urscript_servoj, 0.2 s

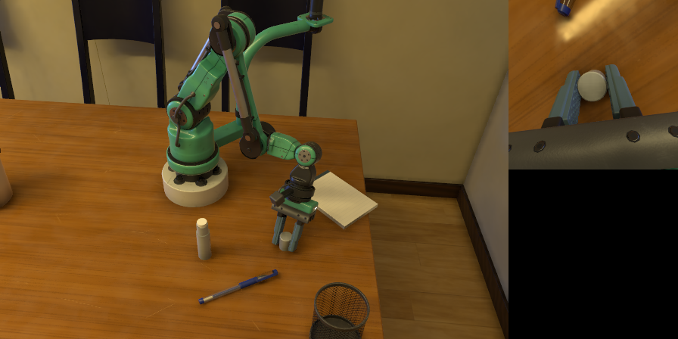R joints -23 32 165 -24 91 -87, 261 33 18, 14 -38 -91, -94 -33 0, 24. Camera 687 -394 686, -60 49 -63, 63 78 0
servoj([-0.4056, 0.5515, 2.8761, -0.4174, 1.5951, -1.5109])
rq_move(174)

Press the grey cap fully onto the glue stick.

rq_move(254)
